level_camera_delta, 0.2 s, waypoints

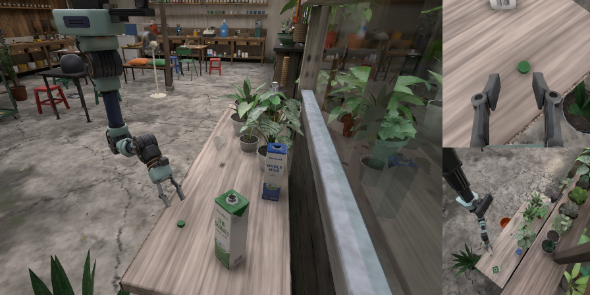R -161 568 652, 51 64 -57, -75 1 -66, 45. Base. Camera 1449, 0 48 88, 100 -1 0

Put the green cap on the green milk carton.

R487508496500503500500
